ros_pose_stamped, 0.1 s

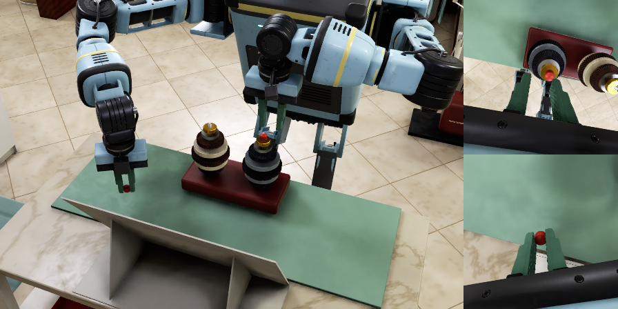R 562 -263 940, 0 -1 -100, -50 86 -1, 15. L 409 34 1101, 0 -1 -100, 0 -100 1, 28. Camera 1331 299 1819, -71 -28 -65, -36 93 0
right_pose: {position: {x: 0.5624, y: -0.2633, z: 0.9397}, orientation: {x: 0.260, y: -0.966, z: 0.007, w: 0.002}}
right_gripper: {position: 0.0148}
left_pose: {position: {x: 0.4094, y: 0.0343, z: 1.1006}, orientation: {x: 1.000, y: 0.000, z: 0.002, w: 0.005}}
left_gripper: {position: 0.0280}

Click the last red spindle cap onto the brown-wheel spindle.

right_pose: {position: {x: 0.5347, y: -0.2372, z: 0.9775}, orientation: {x: 0.260, y: -0.966, z: 0.004, w: 0.003}}
right_gripper: {position: 0.0000}
left_pose: {position: {x: 0.4186, y: 0.0821, z: 1.1065}, orientation: {x: 1.000, y: 0.001, z: 0.001, w: 0.005}}
